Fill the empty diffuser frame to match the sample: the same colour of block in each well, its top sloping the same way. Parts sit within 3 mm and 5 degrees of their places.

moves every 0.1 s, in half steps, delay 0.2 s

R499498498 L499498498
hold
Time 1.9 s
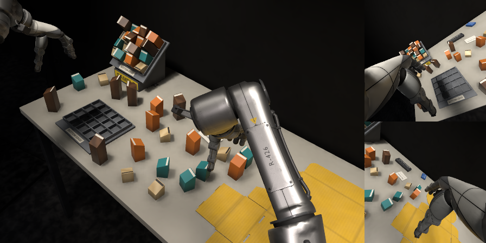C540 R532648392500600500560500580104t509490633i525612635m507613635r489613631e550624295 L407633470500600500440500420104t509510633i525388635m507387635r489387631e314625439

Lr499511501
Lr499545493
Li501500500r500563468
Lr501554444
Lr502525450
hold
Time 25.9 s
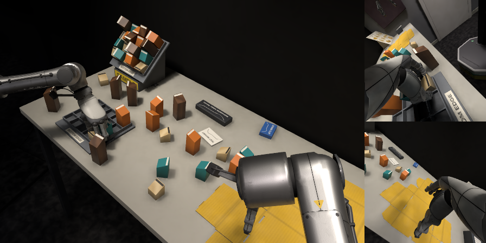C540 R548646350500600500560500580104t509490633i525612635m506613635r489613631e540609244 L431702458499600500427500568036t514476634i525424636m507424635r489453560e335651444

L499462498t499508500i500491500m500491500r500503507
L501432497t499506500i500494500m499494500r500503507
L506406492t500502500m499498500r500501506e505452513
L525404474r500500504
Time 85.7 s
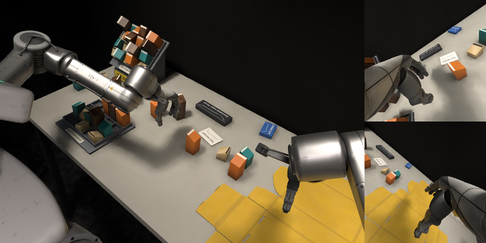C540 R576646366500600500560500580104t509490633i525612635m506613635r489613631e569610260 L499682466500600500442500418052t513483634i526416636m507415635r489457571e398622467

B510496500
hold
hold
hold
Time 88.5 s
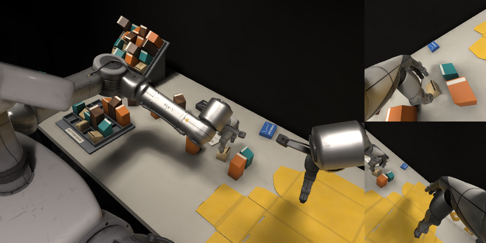C540 R582646370500600500560500580104t509490633i525612635m506613635r489613631e575610264 L548694446500600500451500413052t513483634i526416636m507415635r489457571e450633453

L496520499t501495500i500505500m500505500
L496538499i500505500m500505500
L498540501t501496500i500505500m500505500
L498532501500500500500t500497500i500505500m500505500
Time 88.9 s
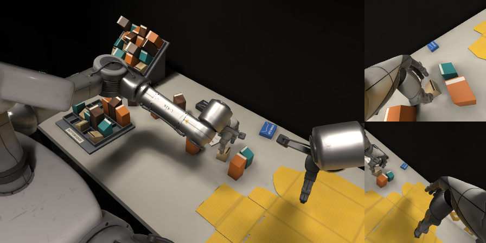C540 R582646369500600500560500580104t509490633i525612635m506613635r489613631e575610264 L548698445500600500451500413045t514480634i526419636m507418635r489457571e450636452

L497518499t500497500i500505500m500505500e505504496
Lt500497500i500505500m500505500e503500497
Lt501497500i500506500m500505500
Lt500501500i500501500m500501500
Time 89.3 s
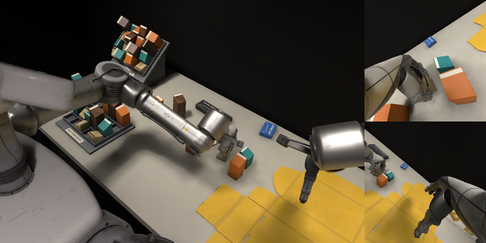C540 R583646370500600500560500580104t509490633i525612635m506613635r489613631e575610264 L548704446500600500451500413037t514477634i526424636m507424636r489457571e451638452

Lt501487497i499506498m500506497r500500499
L498494501t503473493i498512496m500511495r500500497
L496480499t504463488i498517495m499516494
L492460501t503465488m499515494r500500497
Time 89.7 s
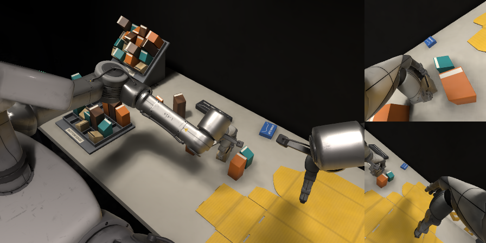C540 R582646370500600500560500580104t509490633i525612635m506613635r489613631e575610264 L548704446500600500451500413034t514477634i525427635m507426635r489457571e451638452

L473432507500494500500t504465488i498518495m499516494r500500497
L448410514500486500500t503466488r500500497e469446528
L417410522498480501500t503466488i498519494r500500497e445446538
L390422530498472501500t503466488r500499497e432454543
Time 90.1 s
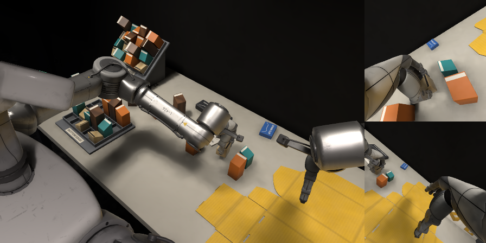C540 R583646370500600500560500580104t509490633i525612635m506613635r489613631e575610264 L545693447500600500453500411032t514475634i526427636m506426635r489457567e446631456

L375436535499468503500t503466488r500499497e419464541
Re503508503 L367450538499466503500t503466488r500499497e413472536
L365456538499466503500t503466488i497518494r500499498e407460532
L363468539499464504500t503466488r500499498e405440526
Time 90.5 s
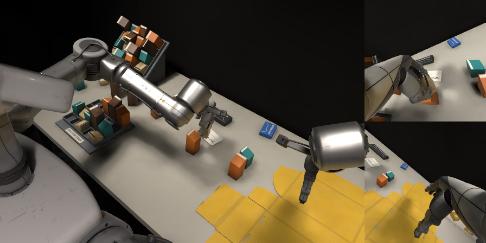C540 R582646370500600500560500580104t509490633i525612635m506613635r489613631e575610264 L522678453501600500472500404032t514475634i526427635m507426635r489456563e428623465

L361472540499464504500t503466488r500499499e404424516
L359476540499464503500t503466488r500498499e396434511
L359482538499464503500t503466488e394436501
L359486538499462503500t503466488e392448495
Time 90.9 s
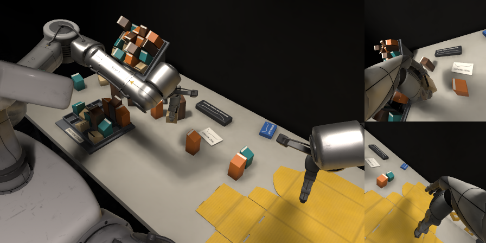C540 R582646370500600500560500580104t509490633i525612635m506613635r489613631e575610264 L493671462501600500497500400032t514475634i525427635m506426635r489455561e406610469

L357490539499462503500t503466488
L358492541499464503500t503466488
L358498541499464504500t503466488
L358502541499462504500t503466488e389490473
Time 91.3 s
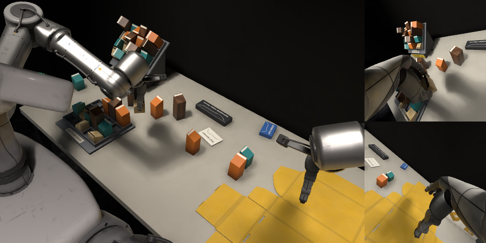C540 R583646370500600500560500580104t509490633i525612635m506613635r489613631e575611264 L464669470502600500524500403032t514475634i525427635m506426635r489453560e381603467

L359508538499462503500t503466488e388490465
L359510538498464501500t503466488e394496456
L359518538499464503500t503466488e399498452
L363524537501464502500t503466488e411498450
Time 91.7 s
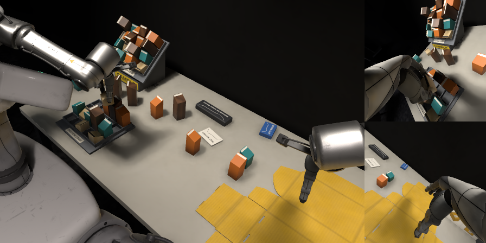C540 R582646370500600500560500580104t509490633i525612635m506613635r489613631e575611264 L435670479501600500548499412032t514475634i525427635m506426635r489453560e356601460

L376536534501468502500t502466488
L392544529501472502500t502466488
L428542519501482502500t502466488
L465534508501490502500t502466488
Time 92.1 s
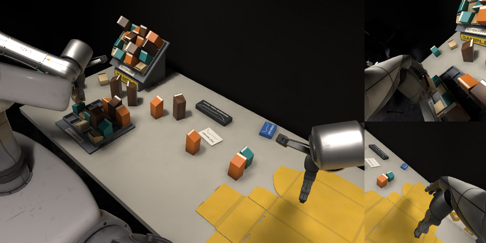C540 R582646370500600500560500580104t509490633i525612635m506613635r489613631e575611264 L407676487501600499568499427032t514475634i525427635m506426635r489453560e339601450

L488520502t502466488
Lt502466488
L499498498502500499500t502466488
Lt502466488
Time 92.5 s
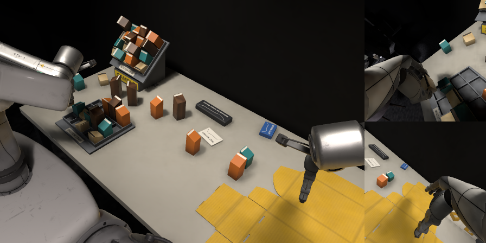C540 R582646370500600500560500580104t509490633i525612635m506613635r489613631e575611264 L400683489500600499573500432032t514475634i525427635m506426635r489453560e338603449

Lt502466488
L501504496t502466488
L501510496502502499500t502466488
L501524496t502466488
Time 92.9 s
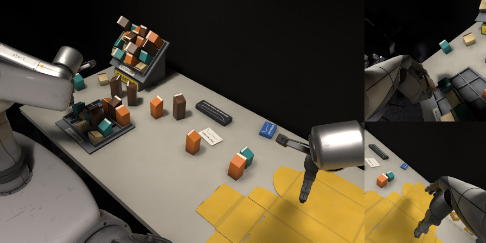C540 R582646370500600500560500580104t509490633i525612635m506613635r489613631e575611264 L400682489500600500573500432032t514475634i525427635m506426635r489453560e338603449

L499536498501500497500t502466488
L499546498t502466488
L497546499t502466488
L497538499t502466488
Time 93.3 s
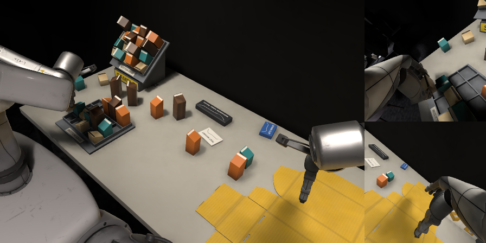C540 R582646370500600500560500580104t509490633i525612635m506613635r489613631e575611264 L401689488501600501573500431032t514475634i525427635m506426635r489453560e339606451

L499526498t502466488
L499520498t501466488
L499516498t501466488
L499516498t501466488
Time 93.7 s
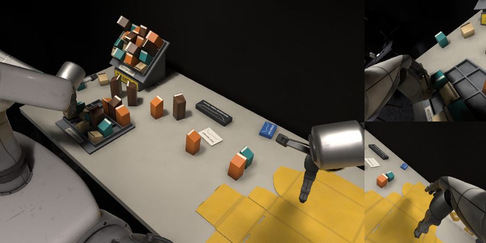C540 R582646370500600500560500580104t509490633i525612635m506613635r489613631e575611264 L401696488501600501572500431032t514475634i525427635m506426635r489453560e340609452

L499516498t501466488e509504507
L499514498t501466488
L499508498t501466488
Lt501466488
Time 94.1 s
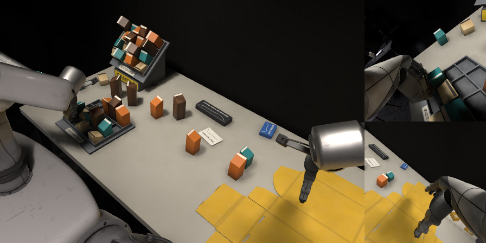C540 R582646370500600500560500580104t509490633i525612635m506613635r489613631e575611264 L401700489501600501573500431032t514475634i525427635m506426635r489453560e341610453

Lt501466488
Lt501466488
Lt501466488
Lt500474492i499514496m500512496
L499500498t500491498i500505499m500504499
Lt500501500i500499500m499500500
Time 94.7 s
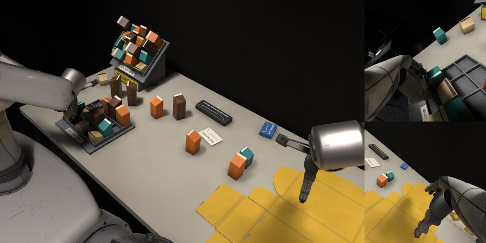C540 R582646370500600500560500580104t509490633i525612635m506613635r489613631e575611264 L401701488501600501573500431032t514475634i525427635m506426635r489453560e341610453

Lm500499500
Li499499500
Lt500501500m500499500
L499496498t500502500i500498500m500498500
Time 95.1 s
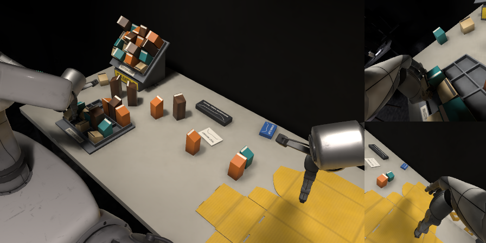C540 R582646370500600500560500580104t509490633i525612635m506613635r489613631e575611264 L401701488501600501573500431036t514477634i526425636m506424636r489453560e341610453

L500482500t499506500i500493500m500493500r500501503
L499464504t499507500i500490500m500491500r500503506
L502436518500502500500t499505500i500493500m500494500r500503507
L509416537501506502500t500502500r500502507
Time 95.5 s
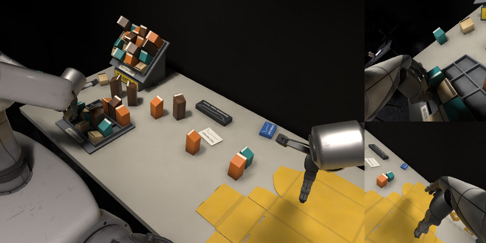C540 R582646370500600500560500580104t509490633i525612635m506613635r489613631e575611264 L401699489501600501573500431044t514480634i525420636m507420636r489454562e341609453

L518414570501512502500
L527428596500516500500r500500503
L532452616500518500500r500500502e540492524
L531474627501518502500t500499500
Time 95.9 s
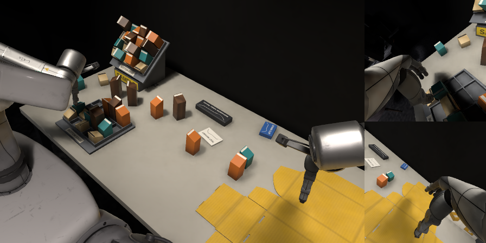C540 R582646369500600500560500580104t509490633i525612635m506613635r489613631e575611264 L404683500501600501568500427052t513484634i525415636m507416636r489457570e342604452

L533494631503518501500
L534510628502520499500
L532524624502520499500i500501500
L530536623504518501500e580538540
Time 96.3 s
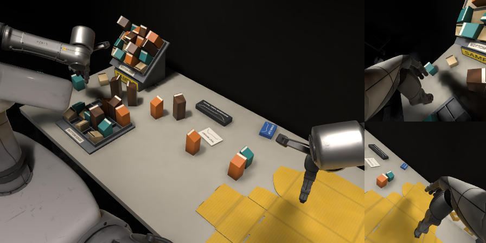C540 R582646370500600500560500580104t509490633i525612635m506613635r489613631e575611264 L411679527500600499558499419052t513483634i525415636m507416636r489457571e353607460

L527550607504516501500
L524556587504514501500
L513554555
L504540524506504500500
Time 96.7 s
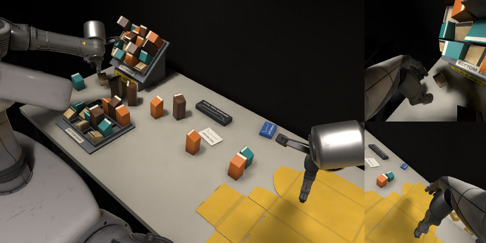C540 R582646370500600500560500580104t509490633i525612635m506613635r489613631e575611264 L418687551499600498547498412051t513483634i525416636m507416636r489457571e370615467

L498522505
hold
hold
hold
